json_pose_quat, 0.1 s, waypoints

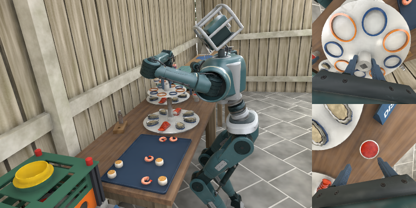R 276 -377 869, 1 1 -100, -70 -71 -2, 78. L 371 6 1032, 15 -15 -98, 71 71 0, 38. Base. Camera -142 1332 1446, 39 -85 -35, -92 -38 -10
{"right": {"position": [0.276, -0.377, 0.869], "rotation": [0.008, -0.925, 0.381, 0.000], "gripper": 0.078}, "left": {"position": [0.371, 0.006, 1.032], "rotation": [0.098, 0.381, 0.919, -0.039], "gripper": 0.038}, "base": [0.000, 0.000, 0.000]}

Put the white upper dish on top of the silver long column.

{"right": {"rotation": [0.009, -0.926, 0.378, -0.001]}, "left": {"position": [0.365, -0.004, 1.017], "rotation": [0.096, 0.394, 0.913, -0.042], "gripper": 0.001}}
